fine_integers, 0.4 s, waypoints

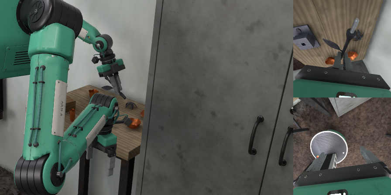R 249 -246 54, 0 0 -100, 0 -100 0, 110. L 613 161 111, 21 -36 -91, 97 -2 23, 8. Camera -494 -1278 819, 62 69 -38, 77 -63 10
24852,-24595,5380,31388,9,-55,11000,61322,16129,11098,19786,18664,-1404,829

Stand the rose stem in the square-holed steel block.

24845,-24594,5358,31404,-8,-54,11000,58707,16026,16511,23857,16149,2951,9
